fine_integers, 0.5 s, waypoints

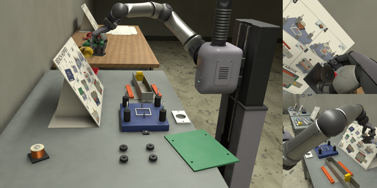R 576 -156 220, -1 0 -100, 96 -28 -1, 30, tips 13 17 104, 21 60 105, 4 60 105, -8 36 47. Base. Camera 540 1140 522, -12 -92 -38, -99 12 4
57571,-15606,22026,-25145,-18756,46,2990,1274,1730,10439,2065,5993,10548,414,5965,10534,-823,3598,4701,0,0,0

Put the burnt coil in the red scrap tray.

57396,-15384,22226,-25152,-18819,64,1500,1650,5219,9029,1784,4036,9942,429,4243,9837,-819,3508,4781,826,-526,-76
